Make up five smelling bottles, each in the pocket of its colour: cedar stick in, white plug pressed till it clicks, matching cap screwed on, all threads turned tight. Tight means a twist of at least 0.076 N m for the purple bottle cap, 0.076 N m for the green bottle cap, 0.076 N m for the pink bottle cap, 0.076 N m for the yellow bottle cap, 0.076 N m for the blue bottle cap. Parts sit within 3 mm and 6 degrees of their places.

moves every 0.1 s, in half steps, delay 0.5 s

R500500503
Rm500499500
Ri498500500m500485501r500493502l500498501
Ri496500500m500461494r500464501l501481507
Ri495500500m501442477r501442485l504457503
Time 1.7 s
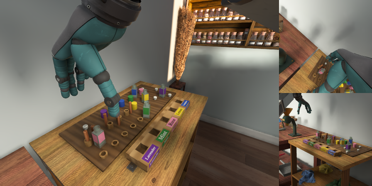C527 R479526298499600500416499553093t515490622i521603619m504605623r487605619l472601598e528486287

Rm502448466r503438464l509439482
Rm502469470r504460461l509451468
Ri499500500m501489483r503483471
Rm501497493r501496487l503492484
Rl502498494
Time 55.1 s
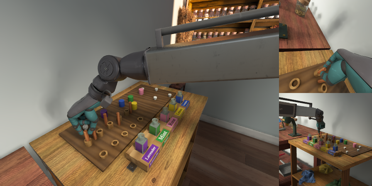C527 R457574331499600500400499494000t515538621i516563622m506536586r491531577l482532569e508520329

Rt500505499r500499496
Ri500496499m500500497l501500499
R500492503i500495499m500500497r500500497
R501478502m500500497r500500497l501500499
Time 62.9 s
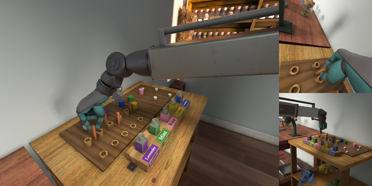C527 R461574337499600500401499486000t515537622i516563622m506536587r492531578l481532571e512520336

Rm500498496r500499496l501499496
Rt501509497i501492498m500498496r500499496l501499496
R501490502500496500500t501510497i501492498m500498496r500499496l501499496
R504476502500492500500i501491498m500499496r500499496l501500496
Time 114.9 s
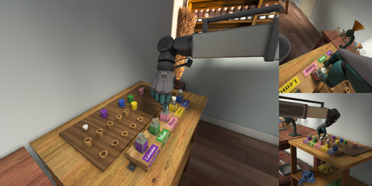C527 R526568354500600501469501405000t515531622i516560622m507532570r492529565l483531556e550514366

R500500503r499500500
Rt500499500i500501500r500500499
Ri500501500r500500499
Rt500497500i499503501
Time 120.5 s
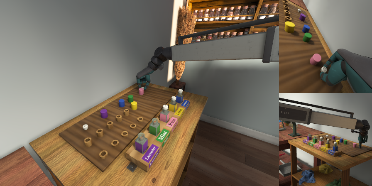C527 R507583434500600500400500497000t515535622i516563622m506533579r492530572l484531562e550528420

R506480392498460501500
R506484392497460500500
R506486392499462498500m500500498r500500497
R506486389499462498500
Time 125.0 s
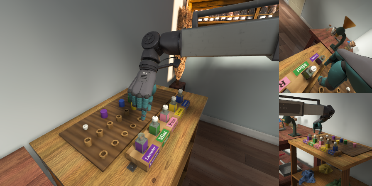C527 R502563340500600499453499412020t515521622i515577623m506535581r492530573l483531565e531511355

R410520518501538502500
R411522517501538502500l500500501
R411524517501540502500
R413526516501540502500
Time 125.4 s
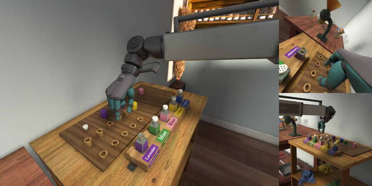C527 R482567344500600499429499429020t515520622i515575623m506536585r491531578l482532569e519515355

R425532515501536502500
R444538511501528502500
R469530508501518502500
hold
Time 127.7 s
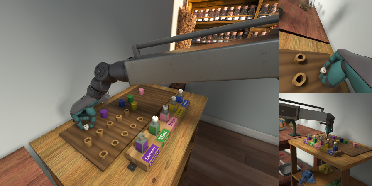C527 R447585350499600500403499477005t515529622i516563622m506536586r491532578l482532570e496530351

Rt501512496i502487497m500498496l502499496
Rt501514496m500498496r500499496l502499496
Rm500498496r500499496l502500496
Rm500499496r500499496l501499496
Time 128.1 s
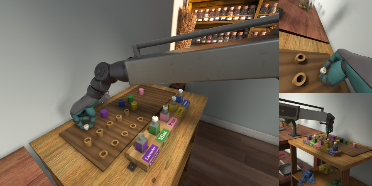C527 R447585350500600500403500477003t515531622i516562622m506536586r491532578l482532570e496530351

Rm500499496r500499496l501499496
Rm500499496r500499496l500499496
R501498502m500499496r500499496
R504488499498496501500m501499496r500499496
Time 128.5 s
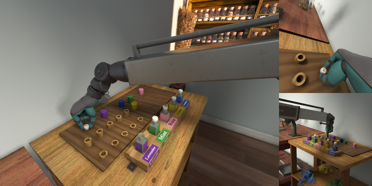C527 R447585350499600500403500477000t515531622i516560622m506534581r492530574l483531565e496530351

R511476495498492501500m501499496r500499496l500501498
R531466485500482500500
R554462473500472500500t502514495m500500497r500500496
R569462465500468500500
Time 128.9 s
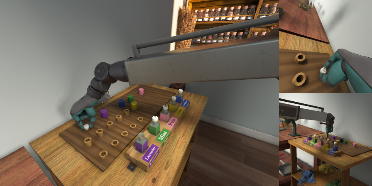C527 R447585350500600500403500477000t515531622i516560622m506532576r492529569l483530560e496530351

R574464462500466500500
R575468461499464498500
R577470459499464498500
R577470459499464498500
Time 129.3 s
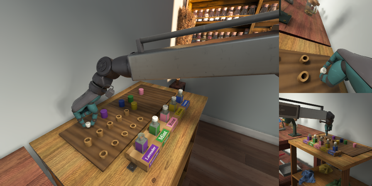C527 R454579346499600500407499464000t515531622i516560622m507531572r492528566l483531557e501525351

R577472459499464498500
R577472459499464498500
R578472458499464498500
R578476458499464498500
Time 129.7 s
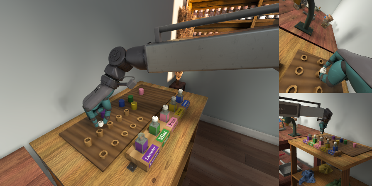C527 R470572337499600500419499441000t515531622i516560622m507532571r492528565l483531557e513518347

R575482461499464498500
R561496468499470498500
R545508477498478497500
R525510490498488497500
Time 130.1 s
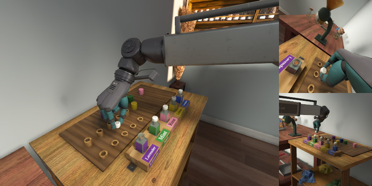C527 R487565328499600501437500422000t515531622i516560622m507532571r492528565l483531557e524513342

hold
hold
R500500500500500500500
hold
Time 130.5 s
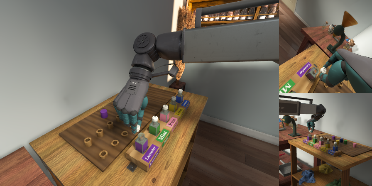C527 R500564321499600500456500410000t515531622i516560622m507532571r492528565l483531557e532511338

R500504503502500499500t503514495m500501499r500501498l501500500
R499508506505500496500
R500512503
R501514502
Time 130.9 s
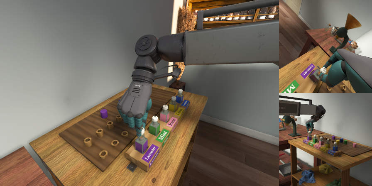C527 R501565320500600500457500410000t515531622i516560622m507532571r492528565l483531557e532512338

R501510502
R500506503
R500504503
hold
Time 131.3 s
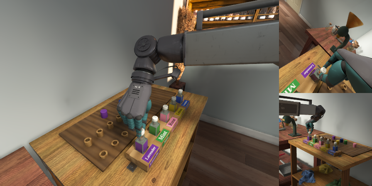C527 R501566321501600502457503410000t516531622i516560622m507533570r492529564l483531556e532512337

hold
R500500500500498500500t501511497i501492498
Rt500504499i500497499r500500499
R500500503t500499500i500501500r500500501
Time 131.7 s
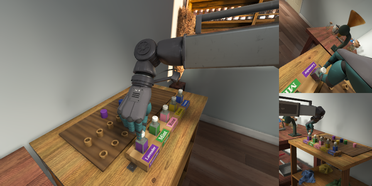C527 R501568321501600502458503410000t516531622i516560622m507533570r492529564l483531556e532514337

Rr499500500
Rt500499500i500501500r500500499
Ri500501500r500500499
Rt500497500i499503501
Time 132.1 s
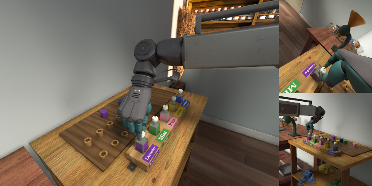C527 R501568320501600502458503409001t516531622i516560622m507533570r492529564l483531556e531514337

R501488502t500494499i499508501m500500505r500500503l500499503
R501470502500502500500t500492500i499511501m500499507r499501507l499500508
R500460503t500492500i500511501m499502508r499501505l499500507
R500462503t500496500m499501505r499500503l499502510
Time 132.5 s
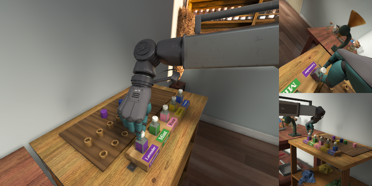C527 R501568321501600502458503409003t516529622i516562622m507533570r492529565l483531556e531514337

R500474503i500503500m500501503r500501503
Rm500502508r500501503
R500498500r500501503l501501503
Rr499501503
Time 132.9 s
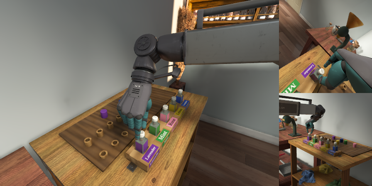C527 R501563321501600502458503410016t515522622i515572623m507533576r492529571l482530562e532510337

Ri500499500l501501502
R500500503t507504501i500504500m500501503r500501502
Rt533520497i500524496m498514521r499505512l500501502
Rt550540484i502550484m496558537r496532536l495511519
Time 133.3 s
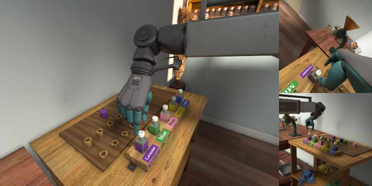C527 R501560321501600503457503410019t515520622i515575623m507534583r492530575l481532568e532507337

Rt544558467i510556472m497598518r492579534l485543532
Rt515563457i509538476m500592495r493595509l477573517
Rt488550464i508517486r495578482l481572495
Rt489526479i504503496r499536481l491544486
Rt490509494i500495505m500503498r500510492l499514491
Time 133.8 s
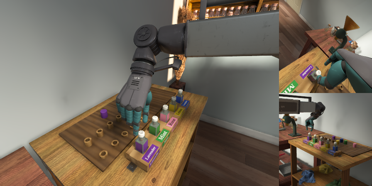C527 R501559320501600502458503410021t536530622i515589622m506542599r491534584l482533571e532507337

Rt497491507i494472520m499481512r501490508
Rt491476513i492441526m499430516r502450520l505479512
Rt482462511i494426516m501404491r506412502l512443510
Rt470455500i498440503m503419470r507414478l519427490
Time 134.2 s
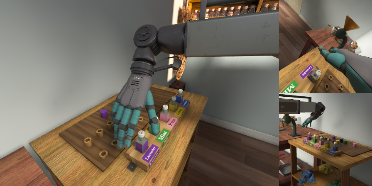C527 R501559320501600502458503410029t567594581i524636597m504638608r483626607l460599597e532507337

Rt474465494i500468496m502460469r505443462l516441472
Rt482478497m501487482l512473475
Rt493492498i500497499m501496493l506494488
Rt496496498i500496499r501498494l503498494
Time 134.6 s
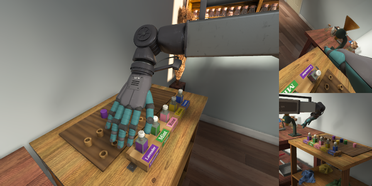C527 R501559320501600502458503410006t555594582i520610616m503619619r483621609l460609591e532507337

R501502504492500503500t498498497l502499495
R500508510481500504500t499498499i501497499l501499497
R501512514474500504500t499499499i500500501
R501512514474500504500
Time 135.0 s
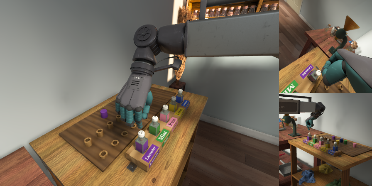C527 R501559320501600502457503410000t525549582i517552620m506539591r491533584l478534577e532507337

R501514512479500505500
R500522510487500502500i500501500
R501522509493500500500
R501520504
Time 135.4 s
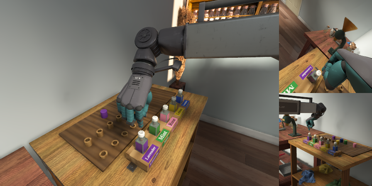C527 R501561321499600493458494410000t522545580i518548618m506537587r491531578l480532571e532511342

R500518503
R498518501
R498522501
R498526501
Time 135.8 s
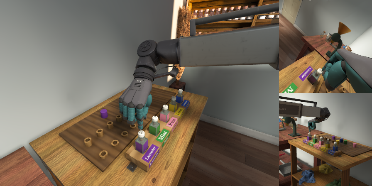C527 R501564323497598480458481411000t522545580i518550619m506537587r491531578l480532571e533518348

R498528501i499501500
hold
hold
R498506504i499502501
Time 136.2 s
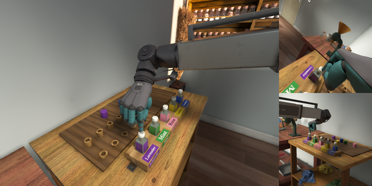C527 R501566323497598479458479412000t522545580i518549619m506537587r491531578l480532571e532519349

R502486506
R517474527
R537470552
R549484568i500499500
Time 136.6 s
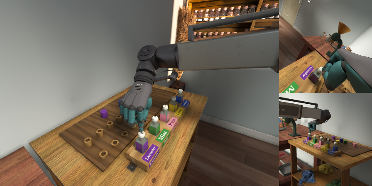C527 R501566323497598478458479412000t522545580i518549619m506537587r491531578l480532571e532519349

R548500566
R536514550
R521524532
R509526516
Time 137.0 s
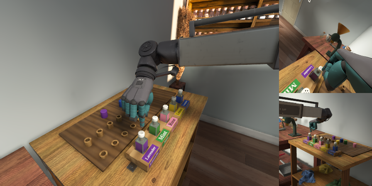C527 R505562329497598479458480412000t522545580i518551620m506537587r491531578l480532571e536515353

R502522506
R498518501
R498520501
R498524501
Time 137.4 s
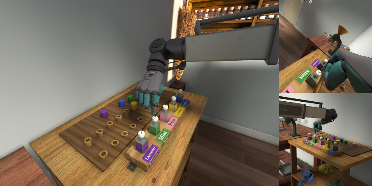C527 R513564340497598479458480412000t522545580i518550619m506537587r491531578l480532571e543517362

R498528501
hold
R498528501
hold
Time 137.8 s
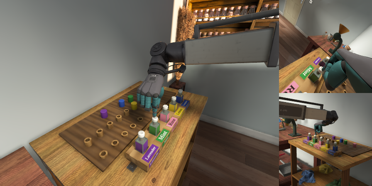C527 R513566340497598479458479412000t522545580i518550619m506537587r491531578l480532571e543519363

hold
R500506503
R503486508
R520474528
R539472551
R548486566500502500500
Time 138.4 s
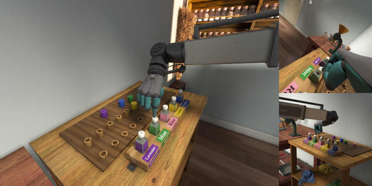C527 R513566340497598478458479412000t522545580i518549619m506537587r491531578l480532571e543519363

R546500568
R534516550
R519526530
R509526516
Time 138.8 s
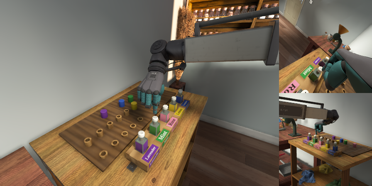C527 R515563343497598479458480411000t522545580i518550619m506537587r491531578l480532571e545516365

R502520506
R498516501
R498522501
R498526501
